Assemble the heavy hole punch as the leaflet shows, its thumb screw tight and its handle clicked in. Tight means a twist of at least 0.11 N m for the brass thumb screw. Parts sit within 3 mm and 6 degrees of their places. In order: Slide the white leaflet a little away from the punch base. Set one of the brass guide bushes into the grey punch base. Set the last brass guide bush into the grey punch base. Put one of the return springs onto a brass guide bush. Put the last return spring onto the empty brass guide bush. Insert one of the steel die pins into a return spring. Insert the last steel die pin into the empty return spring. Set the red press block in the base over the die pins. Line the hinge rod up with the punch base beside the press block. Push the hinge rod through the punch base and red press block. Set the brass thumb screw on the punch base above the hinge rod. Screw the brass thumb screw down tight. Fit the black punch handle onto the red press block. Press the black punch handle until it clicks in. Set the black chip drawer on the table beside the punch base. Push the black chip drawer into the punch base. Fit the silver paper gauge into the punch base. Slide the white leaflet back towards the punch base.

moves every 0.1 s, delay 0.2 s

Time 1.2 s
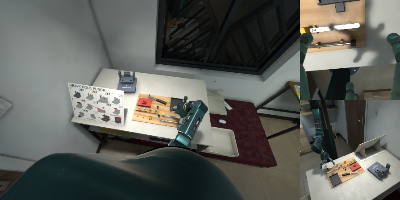C556 R554695345502600503569501428148t500416653i573542653m427542653e528639276 E529555

hold
R499496495501502502500t500506500i495497500m505497500
R498489487502504506500t500512500i490494500m510494500
R497482479503506510500t500511500i490494500m510494500
R496477472503508513500t500509500i491495500m509495500
R495474469503510514500t500506500i491495500m509495500
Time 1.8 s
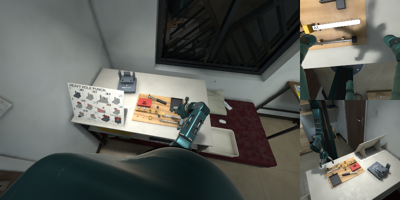C556 R553690340494600506565508424130t500426653i564537653m436537653e527641271 E529555

R495474468504510515500t500505500i491495500m509495500
R494474468504510515500t500505500i491495500m509495500
R494474469503510515500t500507500i491495500m509495500
R494474469503509515500t500508500i491495500m509495500
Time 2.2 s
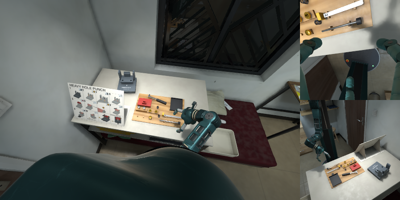C556 R550679327475596514550525417110t500434653i553531653m447531653e526645261 E529555

R494474468504509515500t500508500i490494500m510494500
R494474468504510515500t500508500i490494500m510494500
R495474469503510515500t500508500i490494500m510494500
R495475469503509516500t500508500i491495500m509495500
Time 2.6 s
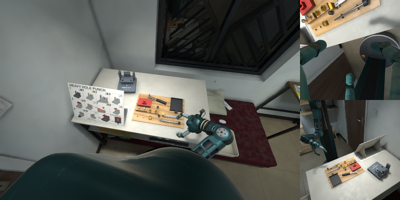C556 R547668314458587525531539413086t500443653i542524653m458524653e523647252 E529555

R494475469503509516500t500508500i495497500m505497500
R494475469504509515500t500511500i497498500m503498500
R494476470504509514500t500501499i498499499m502499499
R495479474503508513500t500507499i488493497m512493497
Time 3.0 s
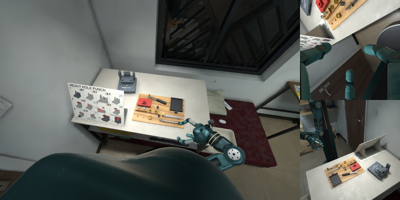C556 R544656301445575537509549413067t500454653i535520653m465520653e519648246 E529555

R496483479502506510500t500503500i499500500m501500500
R497490487501504506500t500505500
R499496495t500503500i501500500m499500500
Ri503501500m498501500
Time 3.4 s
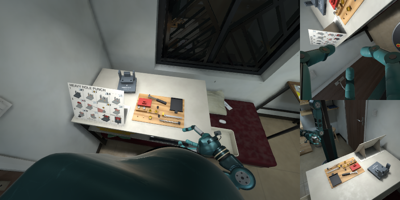C555 R542649292439565545493553415058t500459652i531518652m469518652e517649244 E529555

Rm498501500
hold
B500500503
B500500510
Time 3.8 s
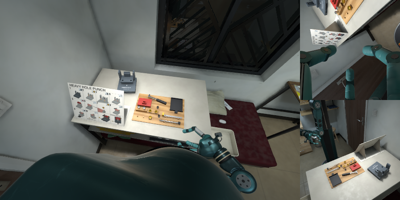C556 R542649292439565545493552415060t500461652i533519652m467519652e517649243 E529555

B500500520
B500500530
R499500501 B500500539
B500500548
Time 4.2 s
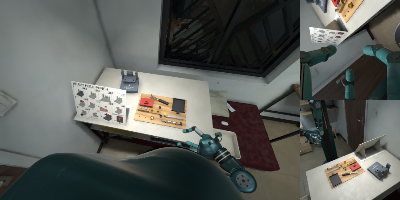C555 R542649292438565545493552415060t500461652i533519652m467519652e517649243 E529555

B500500556
R500500500500499500500 B500500563
B500500569
B500500574
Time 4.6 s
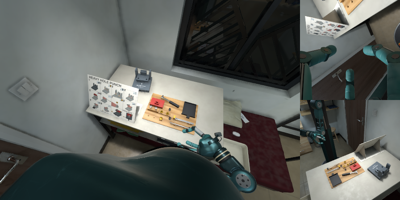C555 R542649292438565545493552415060t500461652i533519652m467519652e517649243 E529555

R499500500 B500500579
B500500582
B500500583
B500500583
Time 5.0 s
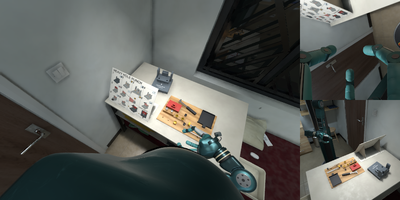C556 R541649292438565545493552415060t500461652i533519652m467519652e517649243 E529555

R500500500 B500500583
B500500581
B500500577
B500500572
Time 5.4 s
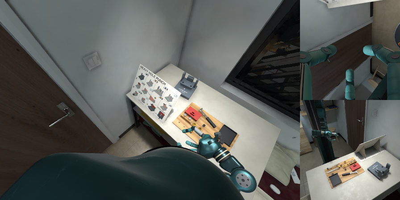C556 R541649292438565545493552415060t500461652i533519652m467519652e517649243 E529555

B500500567
B500500561
B500500553
B500500545
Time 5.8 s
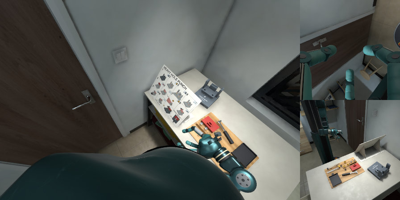C556 R541649292438565545493552415060t500461652i533519652m467519652e517649243 E529555

R501500500 B500500536
B500500526
B500500516
R501500499500501500500
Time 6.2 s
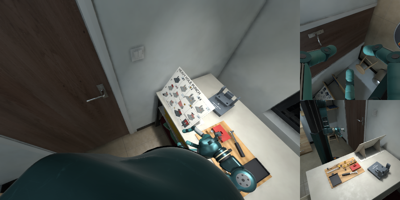C556 R542649292438565545493552415060t500461652i533519652m467519652e517649243 E529555

B507500501
B520500499
B535500500
B547500500
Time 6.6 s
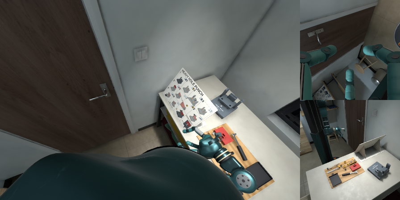C555 R542648292439565545493553415060t500461652i533519652m467519652e518649245 E529555

B556500500
B561500500
R500500501 B562500500
B560500500
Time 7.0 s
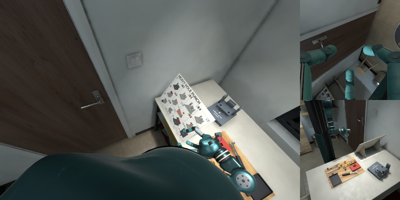C556 R542649291439565545493552415060t500461652i533519652m467519652e516649243 E529555

B554500500
B545500500
B533500500
B519500500
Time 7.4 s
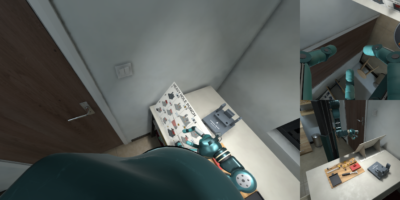C556 R542649291438565545493552415060t500461652i533519652m467519652e516649242 E529555

hold
hold
hold
hold
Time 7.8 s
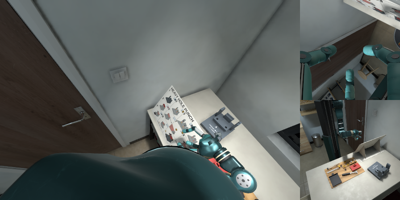C556 R542649292438565545493552415060t500461652i533519652m467519652e517649243 E529555

hold
hold
hold
hold
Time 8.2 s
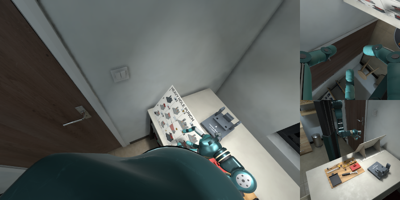C556 R542649292438565545493552415060t500461652i533519652m467519652e516649243 E529555

hold
hold
E499500
E485499
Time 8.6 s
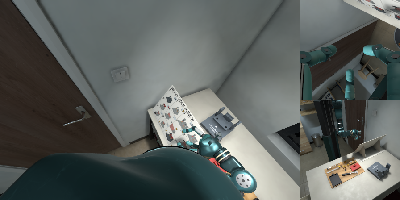C555 R542649292439565545493552415060t500461652i533519652m467519652e517649244 E529555

E458496
E423493
E391489
E369487
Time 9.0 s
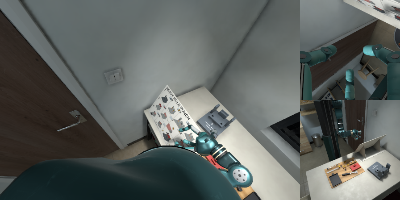C555 R533649297433565536504552415060t500461652i533519652m467519652e515649245 E521555

E361487
E369488
E390490
E424493
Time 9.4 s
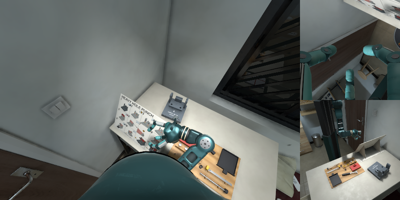C552 R492650304424565495549552430060t500461652i533519652m467519652e505650251 E489551

hold
hold
hold
hold
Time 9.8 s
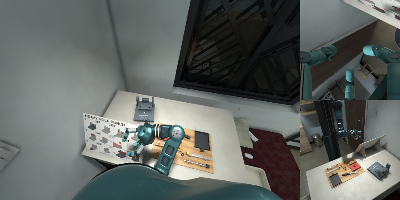C550 R474650300428565475565552445060t500461652i533519652m467519652e499651252 E474550

hold
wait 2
R505506501499504501500
R510513501497509502500
R514519501496514503500
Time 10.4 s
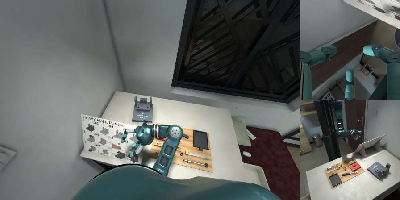C550 R474651300427564476564552444060t500461652i533519652m467519652e499651251 E474550

R516522502496516503500
R518522503496517503500
R520521504495517503500
R521519505495517503500
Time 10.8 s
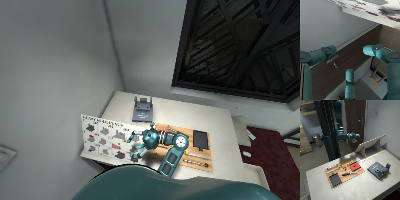C550 R480660301420559490547551428060t500461652i533519652m467519652e496651244 E474550

R521518507494517503500
R523516508494517503500
R525514509494516502500
R528509513495516502500
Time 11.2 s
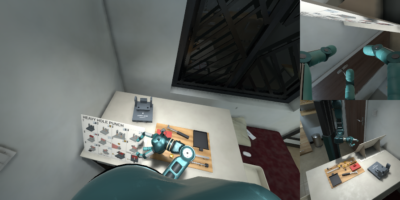C550 R490667304416554505525547415060t500461652i533519652m467519652e494651242 E474550

R532505517494517503500
R537499522494516503500
R538494527494513503500
R533486533495508502500
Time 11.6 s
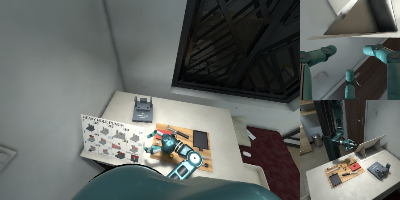C550 R503670312417552521501540408060t500461652i533519652m467519652e498651245 E474550

R524483536496503501500
R505491531497494499500
R487504520498486498500
R474517506499483497500
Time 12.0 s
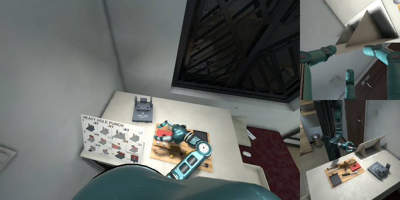C550 R513664325417551520498534406060t500461652i533519652m467519652e510649255 E474550

R469526494500483497500
R469530484501484498500
R471530479501485498500
R477526480501488498500
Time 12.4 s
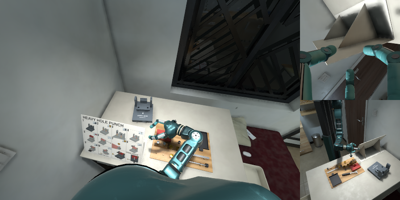C550 R501674324416554499522533408060t500461652i533519652m467519652e510648259 E474550

R483520485501491499500
R491511492
R497503498500498500500
hold
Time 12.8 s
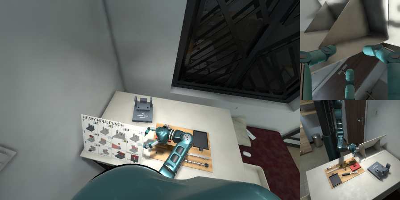C550 R493683317418556488535533412060t500461652i533519652m467519652e506649257 E474550

hold
R493507497
R486513494500499500500
R483515494
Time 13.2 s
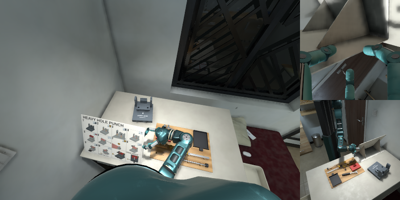C550 R492684317418556488536533413060t500461652i533519652m467519652e506649257 E474550

R484512496
R485510497
R487509498
R492506499
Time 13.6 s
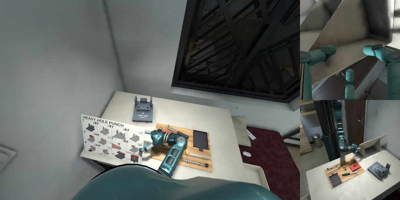C550 R486689315418556487537533413060t500461652i533519652m467519652e502650254 E474550

hold
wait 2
Rt500510501i494496502m505497502
Rm508496500
Rt500511501i493496501m509495500
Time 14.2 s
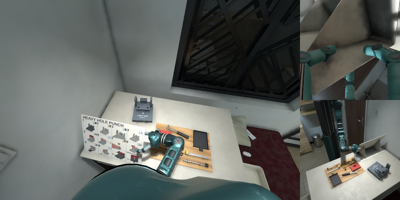C550 R484691315418556487536533413058t500463653i532519653m467519653e501650253 E474550

Rt500510499i491495499m510494498
Rt500507499i491495498m509495498
Ri493496499m509495498
Rm509495498
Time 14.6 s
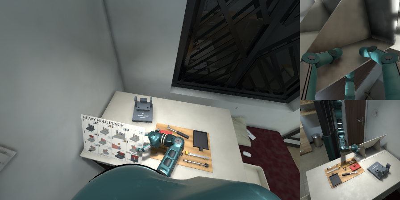C550 R484691315418556487536533413033t500477653i523513653m478512652e501650253 E474550

Rm509495498
Rm509495498
Rm509495497
Rm509495497
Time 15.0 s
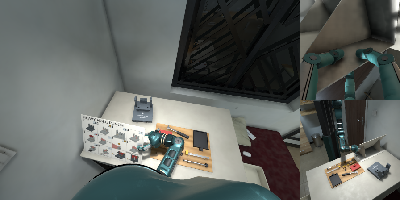C550 R484691315418556487536533413021t500478652i519511653m489507650e501650253 E474550

Rm510495495
Rm510494495
R498501497500501499500m510494493
R493501489500505499500m511494492
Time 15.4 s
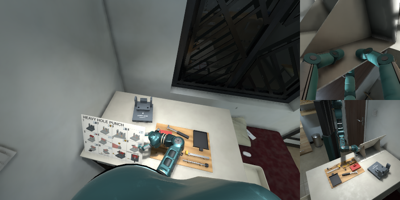C550 R484691315418556487536533413017t500478652i519511653m495503648e501650253 E474550

R489501480499509500500t500501500i499500499m511494491
R485501474499512501500t500502500m511494492
R483500471500512500500t500503500i498499499
R483500471500512500500t500503500i497498499
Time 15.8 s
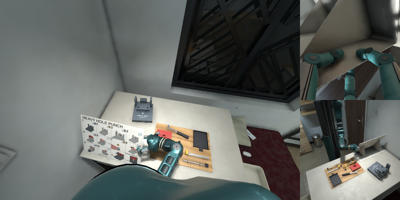C550 R480691308417556496526533409016t500478653i520511652m497502646e494651242 E474550

R485500474499512501500t500503499i496498499
R487500478499511501500
R490500484500508500500
R494500491500504500500
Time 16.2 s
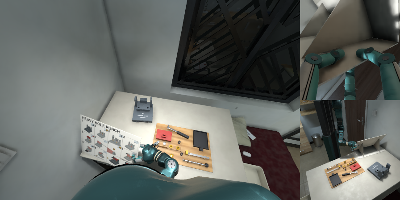C550 R474691298418556510511533406015t500479653i520511652m497502647e481649227 E474550

hold
hold
hold
Rt500499500i499500500m504498498
